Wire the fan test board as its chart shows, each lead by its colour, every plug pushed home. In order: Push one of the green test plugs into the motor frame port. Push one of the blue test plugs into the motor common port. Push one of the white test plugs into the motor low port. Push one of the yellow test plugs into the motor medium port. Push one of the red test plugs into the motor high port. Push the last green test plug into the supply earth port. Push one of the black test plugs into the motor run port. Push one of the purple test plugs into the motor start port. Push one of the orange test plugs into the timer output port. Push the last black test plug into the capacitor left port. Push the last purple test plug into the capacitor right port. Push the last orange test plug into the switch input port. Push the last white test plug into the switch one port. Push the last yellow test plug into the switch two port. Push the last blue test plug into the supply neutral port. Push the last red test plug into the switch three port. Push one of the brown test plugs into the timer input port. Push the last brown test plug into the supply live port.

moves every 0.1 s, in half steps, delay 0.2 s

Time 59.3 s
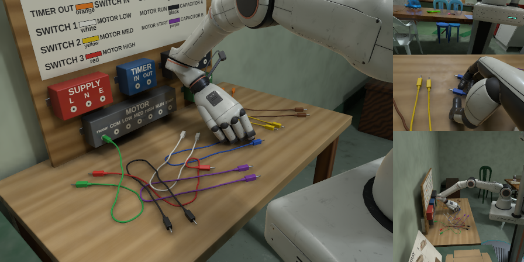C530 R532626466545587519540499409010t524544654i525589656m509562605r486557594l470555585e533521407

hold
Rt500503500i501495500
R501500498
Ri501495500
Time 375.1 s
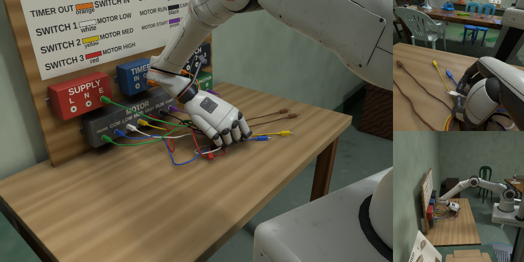C530 R524625460536587534570499428000t521550655i527577656m509564589r485561579l469559572e524511391

hold
hold
hold
hold
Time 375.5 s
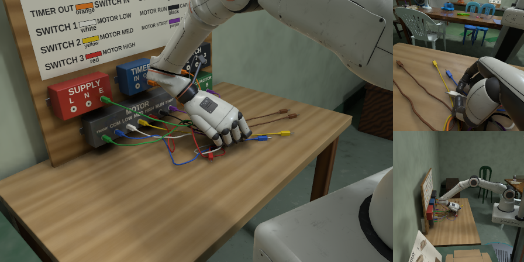C530 R524625460536587534570499428000t521551655i527577656m509564589r485561579l469559572e524511391

R503490499
R503482499
R503474499
R502470501
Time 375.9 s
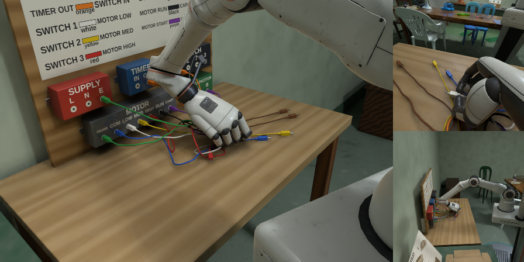C530 R524624460536587534570499428000t521551655i527577656m509564589r485561579l469559572e524510391

R501460509499492502500
R500452517499484504500
R500436525500476506500
R498428529499472508500
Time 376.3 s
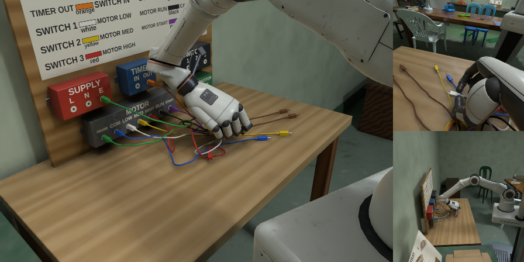C530 R524617462533588535573500431000t521551655i527577656m509564589r485561579l469559572e526503389

R498422531499468510500
R498420529499468510500
R498420529501468509500
R497428528501468509500
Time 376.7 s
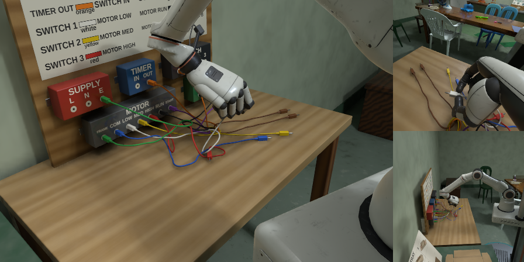C530 R523601469518590540586505449000t521551655i527577656m509564589r485561579l469559572e531488383

R492436529501466509500
R490444528501466509500
R488454530501466509500
R487464531503468510500
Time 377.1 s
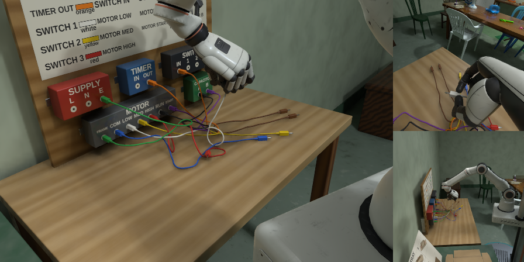C530 R520587475501591542596511473000t521551655i527577656m509564589r485561579l469559572e537476377

R484472535503468510500
R482478534503468510500
R480484533505466510500
R480488533505466510500
